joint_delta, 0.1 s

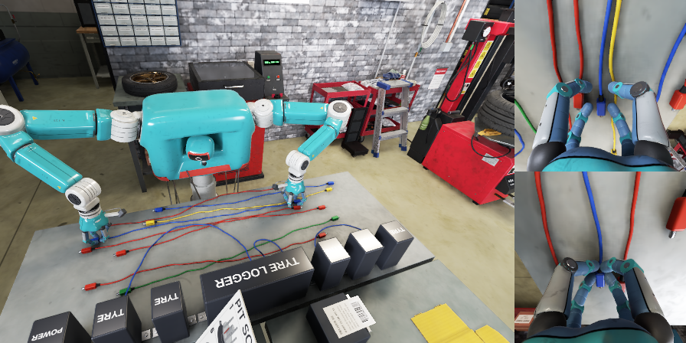R joints 90 98 -116 135 77 -60 101, 290 -411 834, 0 -7 -100, 70 -71 5, 13, tips 0 -11 120, 9 0 119, 0 15 122, -16 0 122. L joints 69 84 -84 135 77 -73 112, 317 334 835, 0 6 -100, -73 -69 -4, 36, tips 0 24 123, 24 0 123, 0 -25 124, -25 0 123. Torso joints 400. Base. Camera 1008 -126 1591, -74 30 -60, 34 94 6

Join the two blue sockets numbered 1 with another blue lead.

R500500500500501499500487t500504498i494500497m500487494r515500492 L499497499501497499505494t500496501i493500500m500509499r507500500
